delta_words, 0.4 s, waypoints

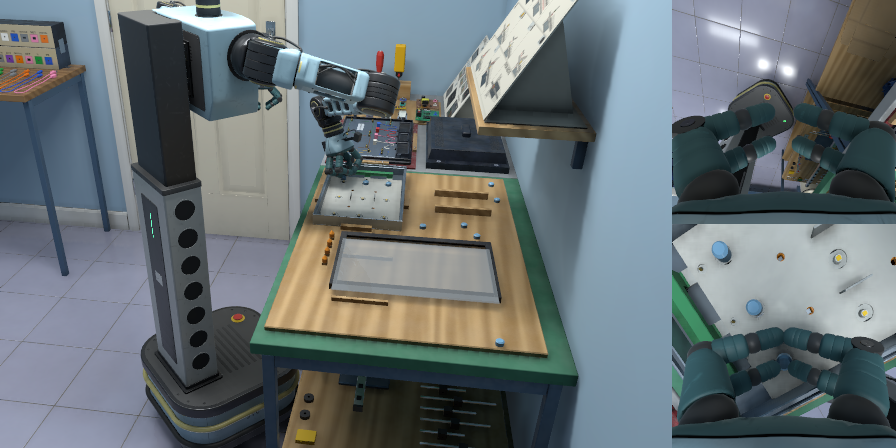R 52 739 1661, 33 91 -24, -60 0 -80, 0, tips 19 -7 108, 19 7 108, -19 11 109, -19 -11 109. L -235 664 2046, 0 100 0, 99 0 11, 15, tips 19 16 109, 19 -15 109, -19 -15 109, -19 16 109. Base. Camera 777, 1 47 88, 100 -2 0

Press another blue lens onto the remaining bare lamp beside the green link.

R down 8t500504498i500495497m500493496r500507495 L right 0 ccw 1 open 1t500500500i500500500m500500500r500500500 B500500500
